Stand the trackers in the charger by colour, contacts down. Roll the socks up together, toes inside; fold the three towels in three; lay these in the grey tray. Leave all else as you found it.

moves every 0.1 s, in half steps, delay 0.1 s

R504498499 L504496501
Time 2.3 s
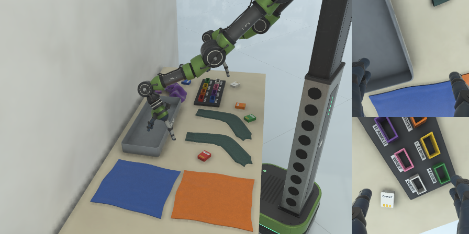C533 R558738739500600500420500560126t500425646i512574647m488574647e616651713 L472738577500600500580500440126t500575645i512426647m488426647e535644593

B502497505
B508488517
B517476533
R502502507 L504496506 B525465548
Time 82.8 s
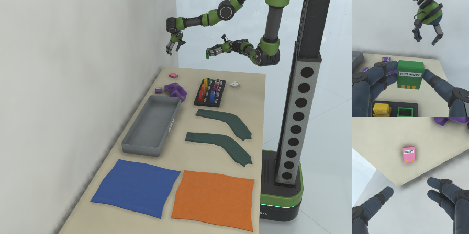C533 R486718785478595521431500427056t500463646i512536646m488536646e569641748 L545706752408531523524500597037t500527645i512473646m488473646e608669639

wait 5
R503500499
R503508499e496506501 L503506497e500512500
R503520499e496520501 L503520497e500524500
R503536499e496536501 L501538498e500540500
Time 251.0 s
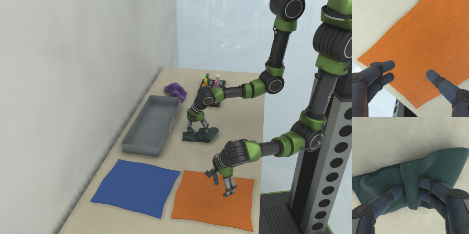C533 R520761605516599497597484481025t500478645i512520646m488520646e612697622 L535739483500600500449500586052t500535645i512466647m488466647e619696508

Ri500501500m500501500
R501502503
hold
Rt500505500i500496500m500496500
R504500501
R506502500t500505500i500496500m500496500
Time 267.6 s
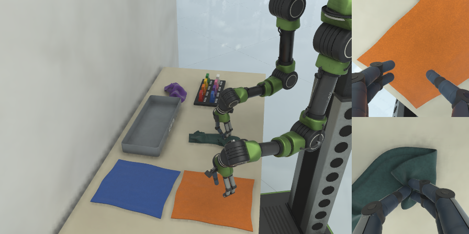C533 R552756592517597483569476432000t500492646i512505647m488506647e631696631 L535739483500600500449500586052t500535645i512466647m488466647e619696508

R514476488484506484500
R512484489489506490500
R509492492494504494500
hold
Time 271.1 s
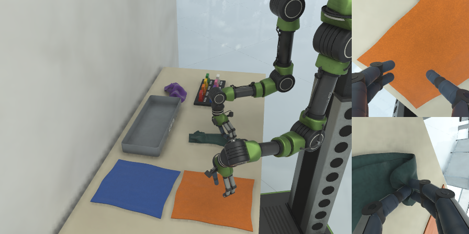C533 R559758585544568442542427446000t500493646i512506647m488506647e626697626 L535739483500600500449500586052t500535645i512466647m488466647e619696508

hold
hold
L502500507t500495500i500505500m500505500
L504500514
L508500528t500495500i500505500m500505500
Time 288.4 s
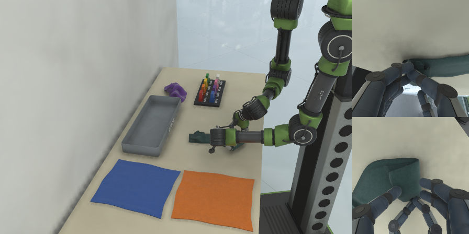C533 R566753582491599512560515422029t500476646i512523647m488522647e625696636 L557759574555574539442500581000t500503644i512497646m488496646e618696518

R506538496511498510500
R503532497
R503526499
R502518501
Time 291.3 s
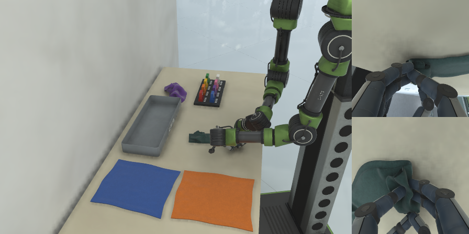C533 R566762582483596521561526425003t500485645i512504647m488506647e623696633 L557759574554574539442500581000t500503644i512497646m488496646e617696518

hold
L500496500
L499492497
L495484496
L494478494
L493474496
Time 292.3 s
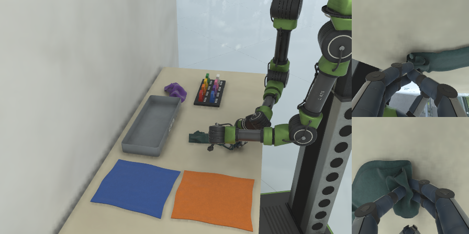C533 R566762582483596521561526425003t500485645i512504647m488506647e623696633 L555754573554574540441500581000t500503644i512497646m488496646e617696517

L500496500t500499500i500501500m500501500
hold
L502498501
Li500502499
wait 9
R501498503497500497500 L500498500
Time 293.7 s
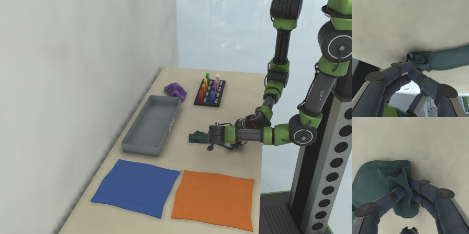C533 R566762582483596521561526425003t500485645i512504647m488506647e623696633 L555754573554574540441500581000t500504645i512496646m488496646e617696517

R499492504494500494500
R495486509487498489500 L496496501500498500500
R492480512482496486500 L493494502500496500500
R489480515476496482500 L489492503500494500500
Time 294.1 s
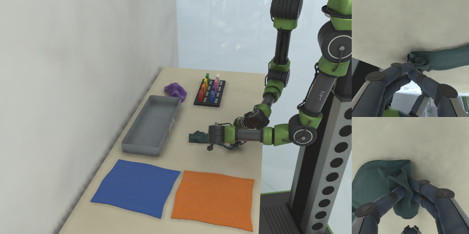C533 R565761583487598516562520424003t500485645i512504647m488506647e624696634 L554754573554574540441500581000t500504645i512496646m488496646e617696517

R486480517473494479500 L488492505499494502500
R484482518474492477500 L486492506499494502500
R482484517474492477500 L486494506500492500500
R481488519474492477500 L485494508500492500500
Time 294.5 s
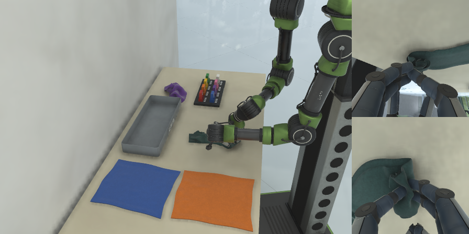C533 R563758585500600502566501425002t500486645i512504647m488506647e629695637 L552752574552574542438500578000t500504645i512496646m488496646e617696517

R481492519474490477500 L487496508500492500500
R479494520474490477500 L489496509500492500500
R479494520474490477500 L491498510
R477496520474490475500m500488494 L491498510500494500500
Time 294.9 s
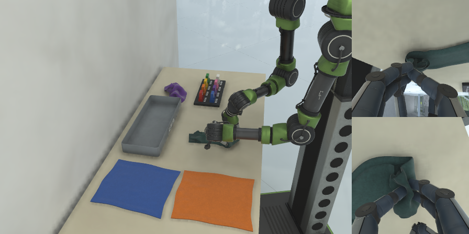C533 R560757588514598487569481430002t500486645i512504647m488506647e633695636 L549752575551574544434500576000t500504645i512496646m488496646e616696518

R477498520474490475500 L493498510500494500500
R477500520475490473500 L493500510500494500500
R477502520475490473500 L493500508499494502500
R477504520477490474500 L495500509499494502500
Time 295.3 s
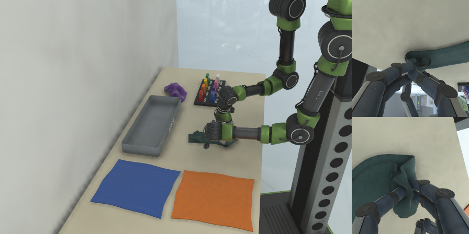C533 R557757591530592474568461438002t500486645i512504647m488506647e632696630 L548752577549574546432500573000t500504645i512496646m488496646e615696518

R477504520477490474500 L495500509
R477506520477490474500 L495500509500496500500
R479506520477490474500 L496500507500496500500
R479506519479490474500 L498500508500496500500
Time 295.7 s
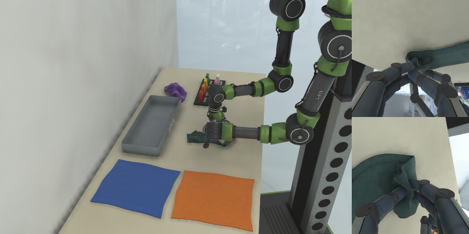C533 R553757594545582464564442449002t500486645i512504647m488506647e624697625 L546752578548575547430500572000t500504645i512496646m488496646e615696518

R482506517482490477500 L498500506500496500500
R486504512487492481500 L500500506
R491504508490494486500
L501500503
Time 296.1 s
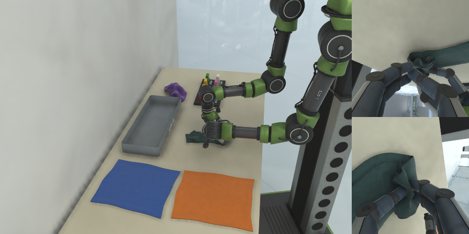C533 R550758596557571459558430458002t500487645i512504647m488506647e615697623 L546752579547574547429500570000t500504645i512496646m488496646e615696518

R499500502
hold
hold
hold
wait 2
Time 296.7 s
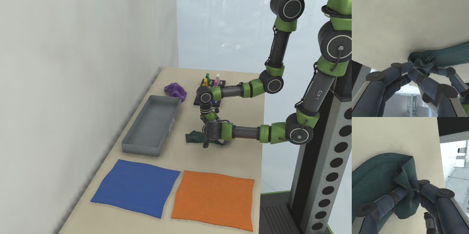C533 R550758597559569458556428460002t500487645i512504647m488506647e612697623 L546752579547574548429500570000t500504645i512496646m488496646e614696519

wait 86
L501502503
L503508505
L505516512
L505522516
L507526519500498500500
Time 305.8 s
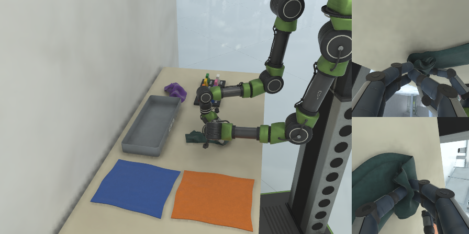C533 R550758597559569458556428460002t500487645i512504647m488506647e612697623 L546754581547574548429500570000t500504645i512496646m488496646e614695519

L505524516
L505518512
L504512508t500497499i500503499m500502499
Lt500494497i500505498m500505498
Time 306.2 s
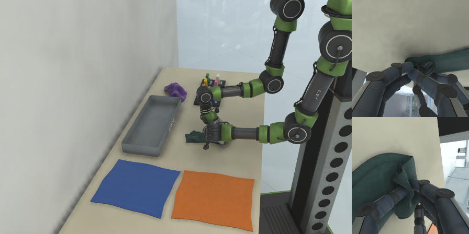C533 R550759597559569458556428460002t500487645i512504647m488506647e612697623 L547758583547574548428500570000t500504645i512496646m488496646e613695520

Lt500493496i500506497
L502500501t500493497
hold
Lm500505498
hold
R499500502t500511496i500492496m500490495
R499500504t500505498i500500498m500498497
R496500505t500498500i500509499m500507499
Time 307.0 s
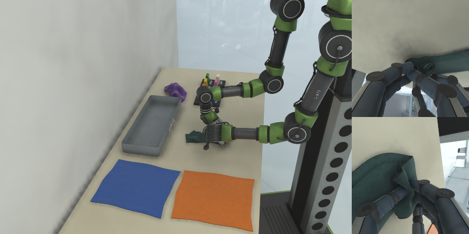C533 R550759597559569458556428460002t500487645i512504647m488506647e612697623 L547758584547574548428500570000t500503644i512497646m488496646e613695520

R499500504t500496501i500511500m500509500
Rt500495501i500510500m500509500
hold
Ri500502500m500502499
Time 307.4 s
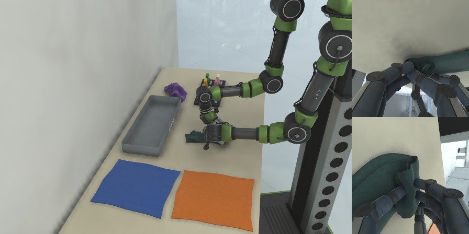C533 R549759597559569458556428460014t500484645i512515647m488515647e611697623 L547758584547574548428500570000t500503644i512497646m488496646e613695520

hold
Rm500499500
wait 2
R497498501
R492496506501500503500
R483492513504500508500
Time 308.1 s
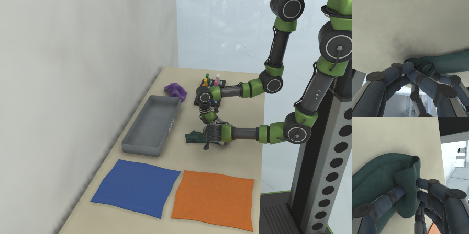C533 R549759598559569458556428460018t500482645i512517647m488516647e611697623 L547758584547574548428500570000t500503644i512497646m488496646e613695520

R477484518508500513500
R481474515514500521500
R491466510519502527500
R501464503524502531500
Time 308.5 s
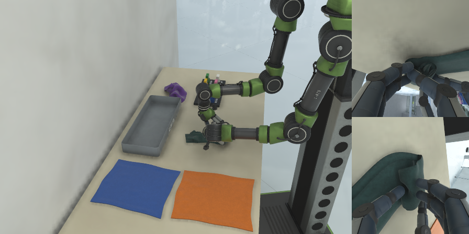C533 R545756600553576462562435456018t500482645i512517647m488516647e612697623 L547758584547574548428500570000t500503644i512497646m488496646e613695520

R508464501525504533500
R511472497525502533500
R512478495524502535500
R516486490525502533500
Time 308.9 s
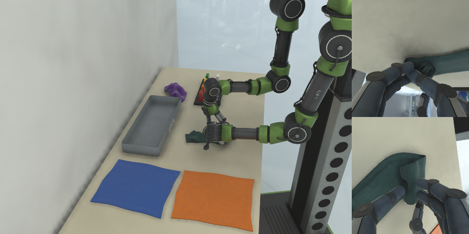C533 R546751601537589473572454447018t500482645i512517647m488516647e621697624 L547758584547574548428500570000t500503644i512497646m488496646e613695520

R521490486525502533500
R527492481523502533500
R532492479523502533500
R530494478520500530500
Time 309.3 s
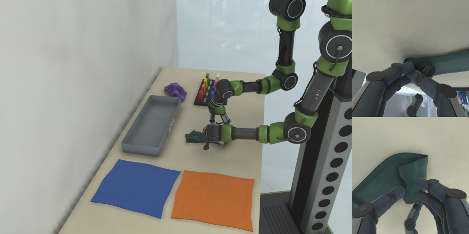C533 R548750599519597486578476442018t500482645i512517647m488516647e630696628 L547758584547574548428500570000t500503644i512497646m488496646e613695520

R527496481517500524500
R519498485511500518500
R514498490506500513500
hold
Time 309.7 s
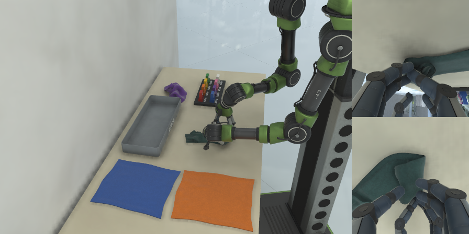C533 R552749596506600496580493440018t500482645i512517647m488516647e635695634 L547758584547574548428500570000t500503644i512497646m488496646e613695520

R505500497
R503500499502500501500
hold
hold
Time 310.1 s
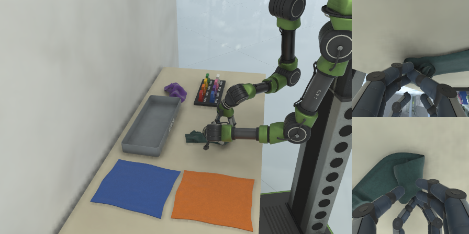C533 R553749596504600497580495440018t500482645i512517647m488516647e636695636 L547758584547574548428500570000t500503644i512497646m488496646e613695520

hold
R505500497501502503500t500494500i500506500m500507500
R508500494504504506500
R512504489511508512500
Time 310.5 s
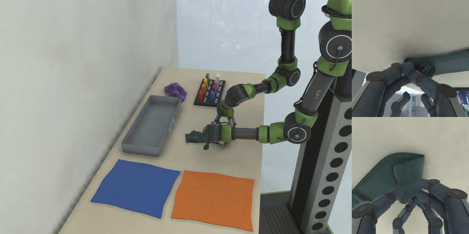C533 R553749595503600497580496439023t500479645i512519647m488519647e635695636 L547758584547574548428500570000t500503644i512497646m488496646e613695520

R515508486515510518500
R519512481520512523500
R519518481521512526500
R516528482521510526500
